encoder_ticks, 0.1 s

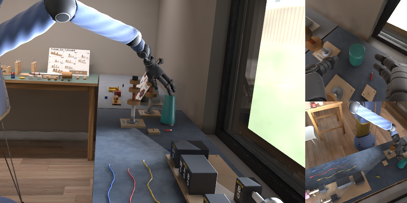R joints 125 24 -130 86 -34 13 -141, 1034 -61 213, 52 33 -79, 54 -84 0, 104, tips 0 -64 176, 15 62 178, -15 62 178. Torso joints 508. Base. Camera 682 -1749 529, 17 96 -22, 99 -16 7
3474,2320,574,3025,1664,2192,439,104,0,-64,176,15,62,178,-15,62,178,508,0,0,2048

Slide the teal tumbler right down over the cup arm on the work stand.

3469,2325,572,3025,1680,2188,420,104,0,-64,176,15,63,178,-15,63,178,508,0,0,2048
